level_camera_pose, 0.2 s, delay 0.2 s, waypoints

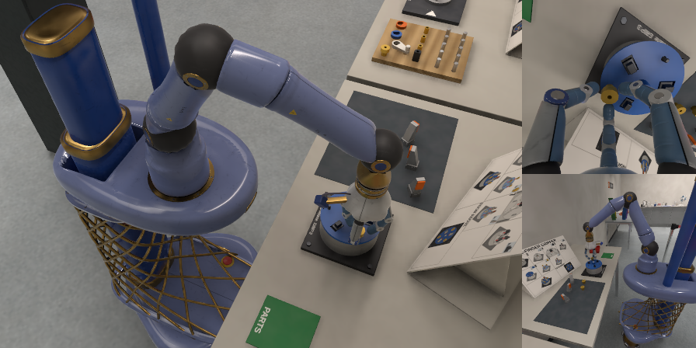R 192 869 535, 0 100 0, 43 0 90, 33, tips 0 -24 147, 21 12 146, -21 12 147. Base. Camera 1817, -1 78 62, 100 2 0
R548717384500600500543500590033t500500500i500500500m500500500 B500500500

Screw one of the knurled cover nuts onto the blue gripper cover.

R548717384500600500432500574032m500499500
